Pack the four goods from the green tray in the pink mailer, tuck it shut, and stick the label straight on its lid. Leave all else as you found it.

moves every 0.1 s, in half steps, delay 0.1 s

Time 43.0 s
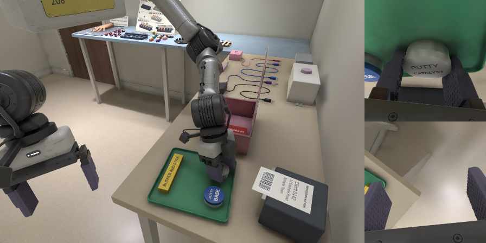C535 R453578305522594474409511461094e364530299 L531611346524594476570500572049e524553438

L500456500e519482504
L500446500
L502448499
L500468500
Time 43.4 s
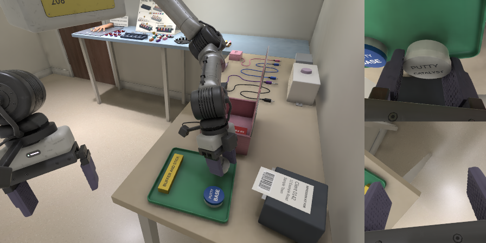C535 R453578305522594474409511461094e364530299 L531604346524594476570500572049e527551438

hold
hold
hold
L503482522500494500500
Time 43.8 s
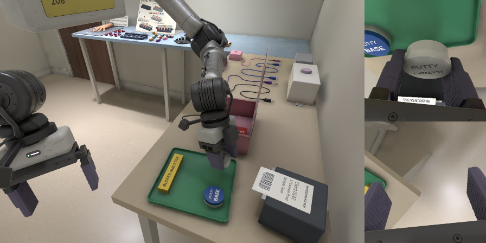C535 R453578305522594474409511461094e364530299 L531600346524594476570500572049e528550438

L506462549500488500500
L512444576500480500500
L516438588500476500500
L526442596500476500500
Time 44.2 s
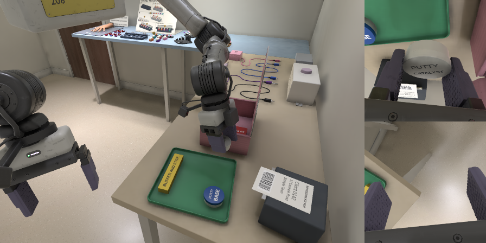C535 R453578305522594474409511461094e364530299 L533592357527594479562500578049e531549446

L538454600500476500500e532482587
L555476600502476499500e527482588
L563500595502474499500e519486586
L564528585501474502500
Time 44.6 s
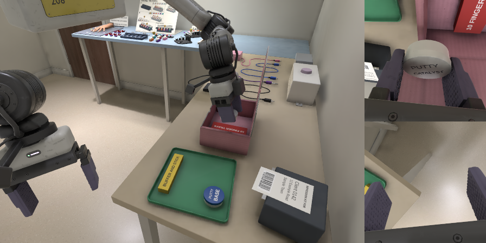C535 R453578305522594474409511461094e363530299 L542584377531594483548500588049e537546463

L557544570501478502500
L541562547500486500500
L521568524500492500500
L506570508
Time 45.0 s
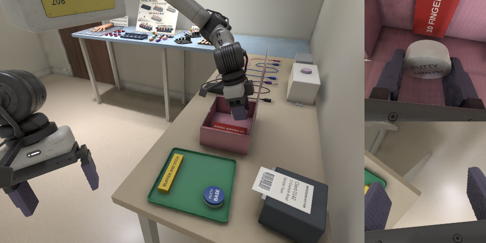C535 R453578306522594474409511461094e364530299 L552594390532594488536500593049e537547477

L500564500
L500548500
L500532500499500498511
L500514500
